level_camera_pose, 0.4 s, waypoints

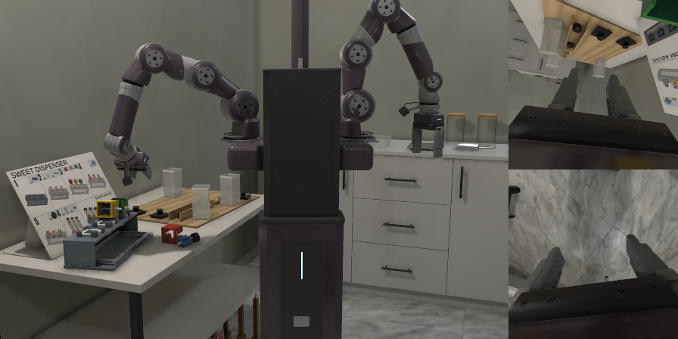R 557 294 1832, 0 100 -1, -37 1 93, 94. L -383 371 1890, 15 59 79, -98 0 18, 43. Base. Camera 592, 0 19 98, 100 1 0
R639573708500600499463501593094 L404593722515559579402500518043 B500500500

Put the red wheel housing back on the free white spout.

R639573706500600500463500593094 L404593720514558580402499518043 B500499500
